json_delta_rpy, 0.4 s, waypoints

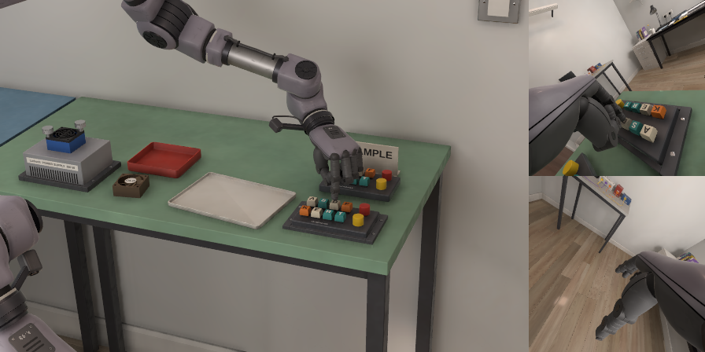R 593 -425 191, 0 0 -100, 100 0 0, 96, tips 15 -12 123, 26 105 124, 5 106 125, -16 106 122, -40 102 103. L 467 432 53, 28 -23 -93, -82 45 -35, 0, tips 21 -44 81, 20 -46 123, 5 -43 75, -11 -40 66, -27 -38 59. Base. Camera 1190 -923 860, -49 75 -45, 84 54 -3

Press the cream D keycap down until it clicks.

{"right": {"position": {"x": -0.5, "y": 0.1, "z": -0.8}}, "left": {"position": {"x": -6.0, "y": 4.0, "z": -21.8}, "rotation": {"roll": 0.2, "pitch": 0.0, "yaw": 0.1}, "thumb": {"thumb_x": 0.0, "thumb_y": -0.1, "thumb_z": 0.1}, "index": {"index_x": 0.1, "index_y": -2.2, "index_z": 0.8}, "middle": {"middle_x": 0.0, "middle_y": 0.0, "middle_z": -0.1}, "ring": {"ring_x": 0.1, "ring_y": 0.0, "ring_z": 0.6}, "little": {"little_x": 0.2, "little_y": -0.3, "little_z": 0.7}}, "base": {"forward": -0.3, "left": 0.0, "turn_left": 0.0}}
